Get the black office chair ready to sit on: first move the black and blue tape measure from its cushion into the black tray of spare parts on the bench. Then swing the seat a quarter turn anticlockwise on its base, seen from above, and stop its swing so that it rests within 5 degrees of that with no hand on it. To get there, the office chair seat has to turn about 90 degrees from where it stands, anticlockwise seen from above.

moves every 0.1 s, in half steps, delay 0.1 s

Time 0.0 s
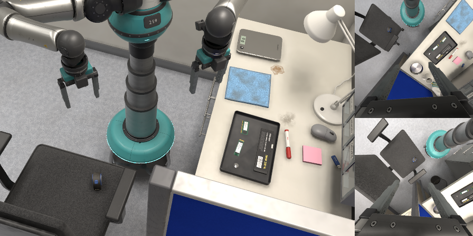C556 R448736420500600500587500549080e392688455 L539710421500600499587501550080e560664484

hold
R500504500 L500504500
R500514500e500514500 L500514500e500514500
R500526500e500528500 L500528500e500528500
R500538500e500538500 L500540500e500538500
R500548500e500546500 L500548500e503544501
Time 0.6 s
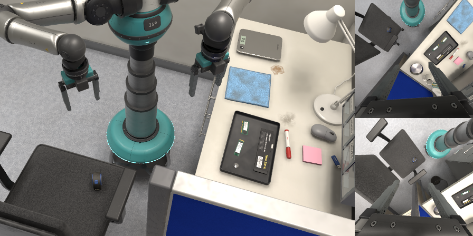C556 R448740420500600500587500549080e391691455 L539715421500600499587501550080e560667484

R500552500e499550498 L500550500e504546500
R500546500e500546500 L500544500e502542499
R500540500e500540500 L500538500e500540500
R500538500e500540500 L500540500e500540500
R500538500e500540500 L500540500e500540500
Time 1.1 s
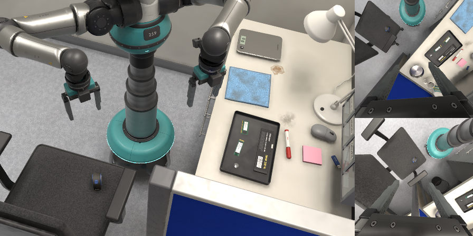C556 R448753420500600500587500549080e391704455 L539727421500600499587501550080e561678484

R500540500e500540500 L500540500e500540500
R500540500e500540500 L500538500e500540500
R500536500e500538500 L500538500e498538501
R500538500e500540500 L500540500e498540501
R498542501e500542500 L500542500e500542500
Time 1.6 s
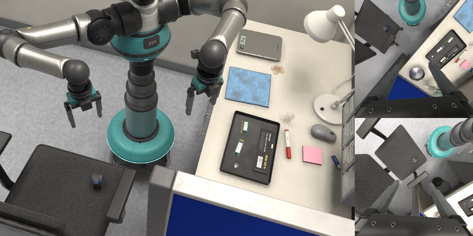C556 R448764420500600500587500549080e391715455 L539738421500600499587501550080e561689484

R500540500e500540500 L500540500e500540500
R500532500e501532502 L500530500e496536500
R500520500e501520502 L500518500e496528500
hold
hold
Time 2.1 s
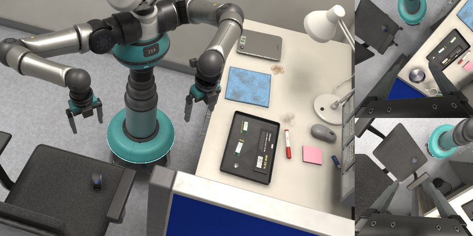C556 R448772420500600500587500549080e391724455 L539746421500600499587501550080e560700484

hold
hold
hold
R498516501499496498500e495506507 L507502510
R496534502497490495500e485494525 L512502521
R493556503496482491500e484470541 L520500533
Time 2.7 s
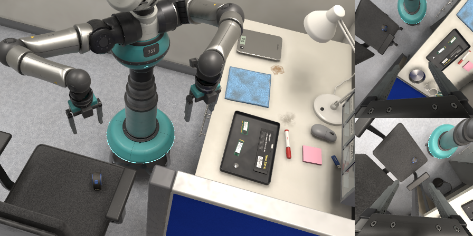C556 R448773420500600500587500550080e391724456 L539746421500600500587500550080e561699484

R489576505494476487500 L527498543500498500500
R488592508492474484500 L537500553
R486602507491470482500 L542500564500498500500
R486604507491468482500 L544500570500496500500e553492565
R486604507492468484500 L544500570e548494568
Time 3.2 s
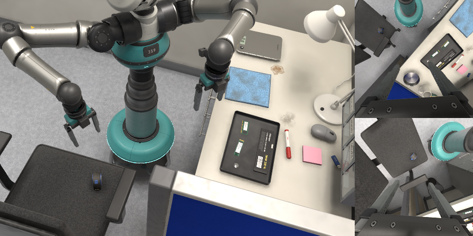C556 R445795421513599495573494568080e387717467 L548746434500600499586501551080e574698496

R486604507492470484500 L545500572503498501500
R487606506490470483500 L548500572503498501500
R487606506490468483500 L547500571
R485604505490468483500 L544502570502498499500
R482602504490470485500 L544500570
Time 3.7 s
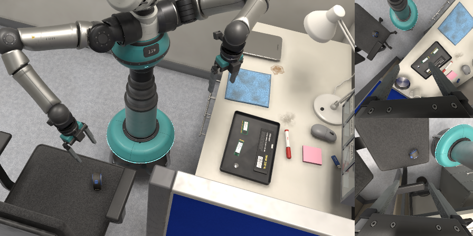C556 R441824423530595494548490587080e387723464 L560746454500600499585501553080e587699515

R483596506489472485500 L543500566502498499500e526514568
R485590505489472487500 L538500562500498500500e521514563
R487582504492474488500 L533500555501498502500e518518556
R487578504493476490500 L534500553503498501500
R487570504493478490500 L530500543502498499500
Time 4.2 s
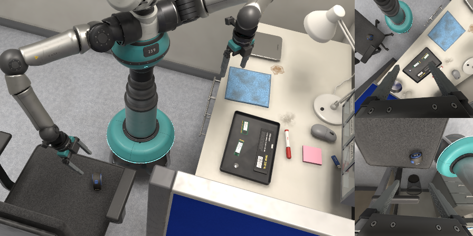C556 R437850425545589497521492597080e389740457 L572746471500600499584501555080e594703533

R487564506493480490500 L524500537
R491560504494480492500 L523500534502498499500
R493560503494480492500 L524500535
R493564503493480490500 L524500535500498500500
R488558508496482491500 L519500531
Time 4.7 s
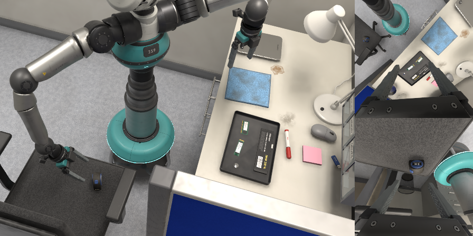C556 R434868426553585502501497600080e395756452 L579746482500600500583500556080e597709543

R491542504495488494500e514558515 L514500524
R495524498496494497500e507534514 L509500514
R496510502
hold
R500500500500500500500
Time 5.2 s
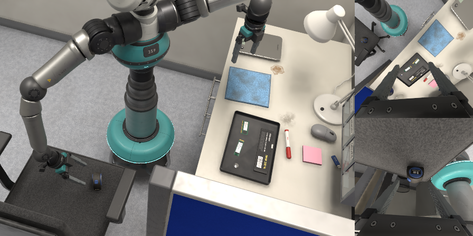C556 R432878427557582505491500600080e397769456 L582746487500600500582500557080e598712548

hold
hold
R507506501
R514516502
R524530504500498500500e516534510
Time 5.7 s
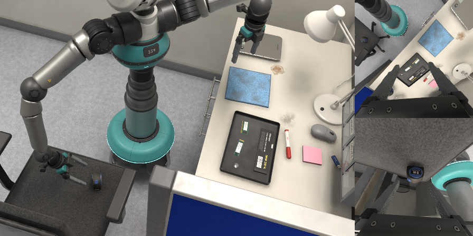C556 R433879428557582505491500600080e398769456 L582746487500600500582500557080e598712548

R533544504e523550516
R539552508e530558517
R540554505498500501500e536558516
R535550503e540552514
R529544501e542548513
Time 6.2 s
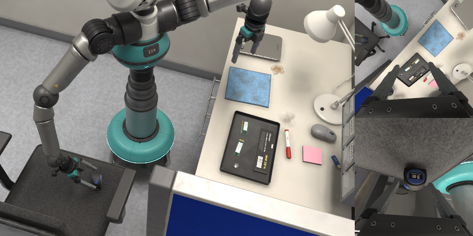C556 R443891429557582506490500600080e405782459 L582746487500600500582500557080e598712548

R524536500
R519526502
R512514501
hold
hold
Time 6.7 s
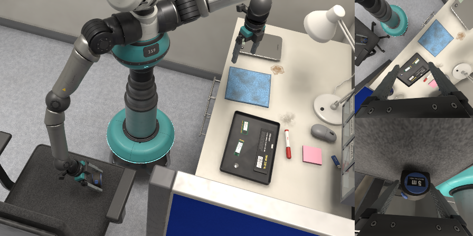C556 R448899430557582506490500600080e414791461 L582746487500600500582500557080e598712548

R500500500500500500460
R500500500500500500460
R500500500500500500460
R500500500500500500490
R500500500500500500490
R497490499500500500490
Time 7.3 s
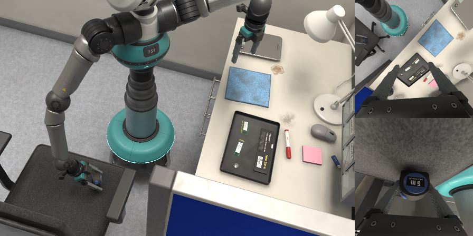C556 R448899430557582506490500600072e414791461 L582746487500600500582500557080e598712548

R493476499
R488450497
R488424497
R496406497499502498500
R510396497501504497500
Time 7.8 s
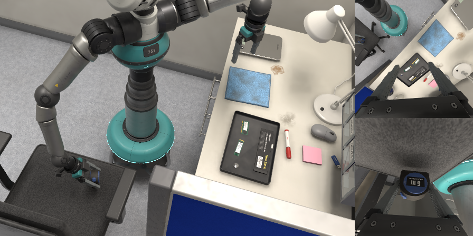C556 R445889429556582505491500600072e403781461 L582746487500600500582500557080e598712548

R521392499501506497500
R523390498502506499500
R526390499502504499500
R529392495501504497500
R537396494501506497500
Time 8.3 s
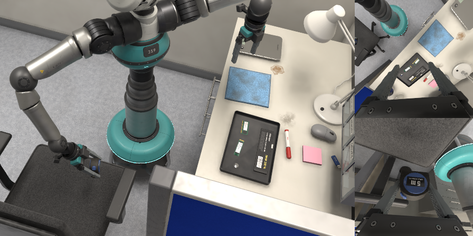C556 R449860428556583502496500600072e392754456 L582746487500600500582500557080e598712548

R545400492
R554404488501504497500
R561410484501506497500e502460499
R573418481502506499500e500482500
R581426479502506499500e504506494
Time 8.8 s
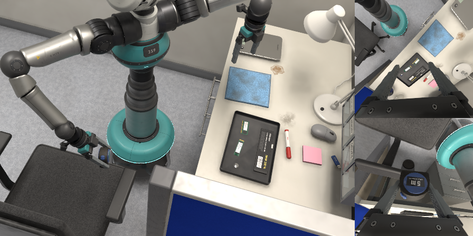C556 R462833425557582499501500600072e391735453 L582746487500600500582500557080e598712548

R585438479
R590444475499506498500 L500500500
R592452469499508498500 L500500500
R595460466500508500500
R598466469500508500500
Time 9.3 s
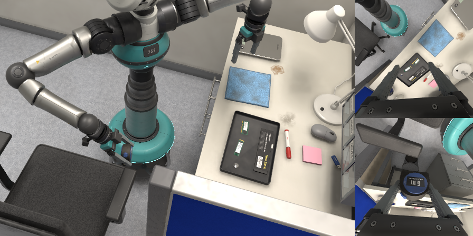C556 R486817418557582496506500600072e394751451 L582746487500600500582500557080e598712548

R602468473497506499500
R603472480499506498500
R605474483500506500500
R605476488500506500500
R605476492499506498500
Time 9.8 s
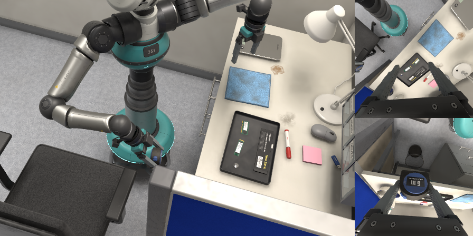C556 R514809411557582493513500599072e419775440 L582746487500600500582500557080e598712548

R605480497499506498500
R606484500500506500500
R609486506500506500500
R607488511499506498500
R605490516499506498500
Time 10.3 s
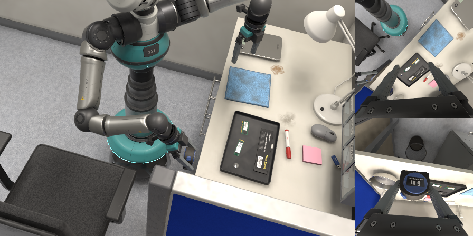C556 R544804410556582490518500598072e449779433 L582746487500600500582500557080e598712548

R605494521501506497500
R607496524501506497500
R605496525499506498500
R605496525500506500500
R603500526500506500500
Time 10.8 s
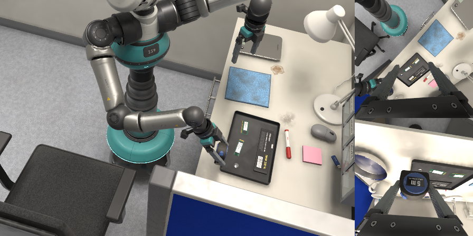C556 R573803416556582486524500597072e476776436 L582746487500600500582500557080e598712548

R598508524499506498500
R591520523501506497500
R568538516
R545552510
R522552505
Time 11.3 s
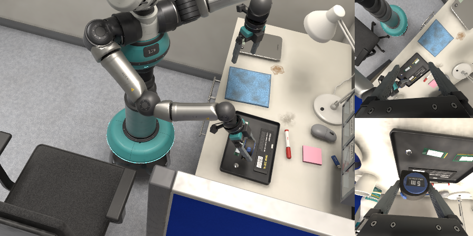C556 R598807422555582484528500596072e500768447 L582746487500600500582500557080e598712548

R508542503
R500526500
hold
hold
R500500500
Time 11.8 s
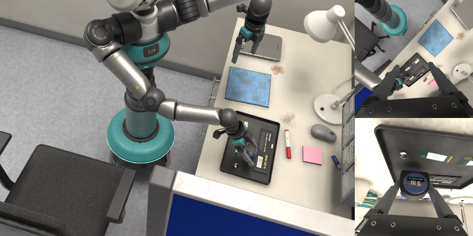C556 R601817423555582484528500596072e502769451 L582746487500600500582500557080e598712548

hold
R500498500
R499500498
R499506498500502500500
R501510497
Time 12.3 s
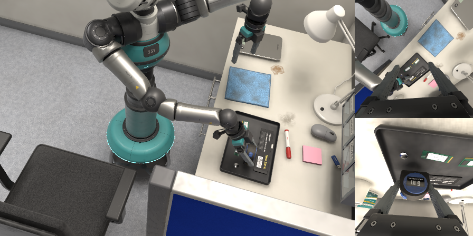C556 R601817423555582484528500596072e502769451 L582746487500600500582500557080e598712548

R501510497
R499510498500502500500
R499510498
R502510499
R502508499
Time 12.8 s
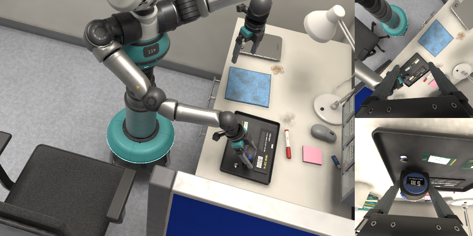C556 R601820422555582483530500595072e503770452 L582746487500600500582500557080e598712548

R500508500
R498510501
R500510500
R500510500
R500508500
